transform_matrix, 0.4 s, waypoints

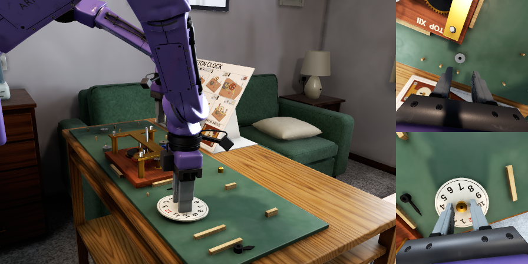R 429 -270 826, -2 0 -100, -24 -97 0, 34. L 590 123 887, 0 0 -100, -20 98 0, 40. Base. Camera 109 -820 1179, 52 80 -30, 84 -54 3
right matrix: 0.971 -0.239 -0.025 0.429 -0.239 -0.971 0.004 -0.270 -0.025 0.002 -1.000 0.826; gripper: 0.034
left matrix: -0.979 -0.203 -0.002 0.590 -0.203 0.979 -0.005 0.123 0.003 -0.005 -1.000 0.887; gripper: 0.040
base: 0.000 0.000 0.000

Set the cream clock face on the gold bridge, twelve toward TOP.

right matrix: 0.968 -0.239 -0.083 0.432 -0.237 -0.971 0.024 -0.271 -0.087 -0.003 -0.996 0.826
left matrix: -0.979 -0.203 -0.003 0.591 -0.203 0.979 -0.005 0.122 0.004 -0.004 -1.000 0.886
